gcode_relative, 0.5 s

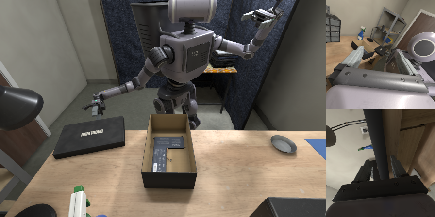R -76 -642 23, 87 -48 -10, -9 4 -100, 56. L 360 118 474, -15 -99 -7, -96 13 26, 94. Camera 686 -796 599, -59 53 -61, 68 73 -3

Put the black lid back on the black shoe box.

T1 G91 G1 X4.2 Y-2.9 Z-1.7 A0.3 B-0.1 C-0.3 S56.4
